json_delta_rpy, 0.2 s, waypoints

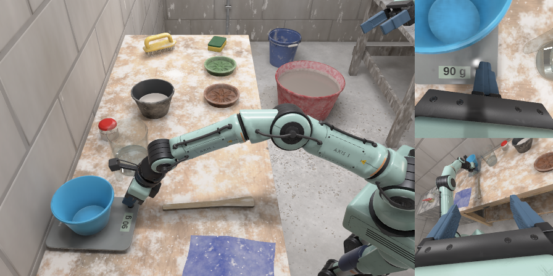R 252 -89 392, 38 81 -45, 72 -56 -41, 94. L 502 625 41, 41 28 -87, 56 -83 0, 0. Camera -110 928 847, 53 -53 -66, -70 -71 0

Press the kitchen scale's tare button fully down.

{"right": {"position": {"x": -0.1, "y": -0.2, "z": 0.1}}, "left": {"position": {"x": 0.7, "y": 0.7, "z": -11.0}, "rotation": {"roll": 0.1, "pitch": -0.2, "yaw": 0.0}}}
